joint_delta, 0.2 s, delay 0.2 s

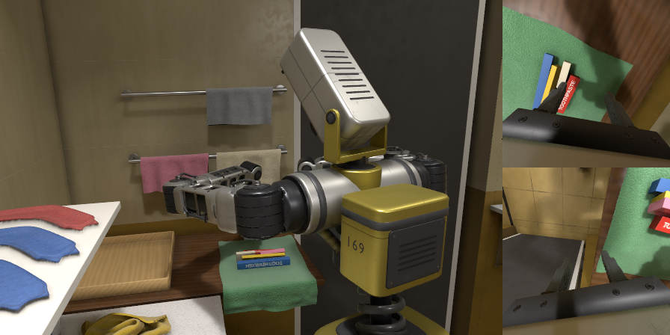R joints 84 39 -90 95 81 -88 53, 478 -175 85, 4 -5 -100, -7 100 -6, 54. L joints 83 19 -87 86 73 -90 -33, 503 61 96, 16 7 -99, 98 -16 14, 70. Torso joints 413. Base. Camera -528 501 571, 89 -41 -23, -42 -91 -3

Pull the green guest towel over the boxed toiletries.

R509479487480486496571500 L494500511470485503604500 T498 B500500500
